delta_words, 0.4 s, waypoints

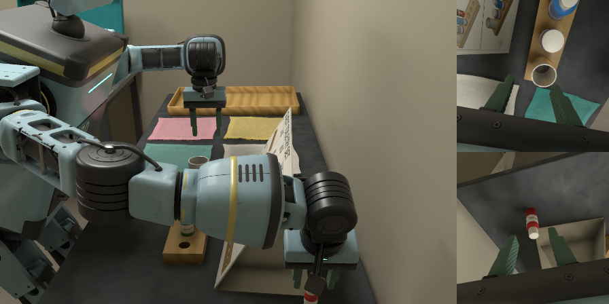R 135 511 605, 1 94 35, -100 -1 6, 47. L -70 430 1132, 1 100 -1, -100 1 6, 55. Base. Camera 624, -1 40 92, 100 2 0

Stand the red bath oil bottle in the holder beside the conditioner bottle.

R right 2 down 34 away 16 ccw 1 tipright 1 close 3 L right 0 tipaway 0 B500500500
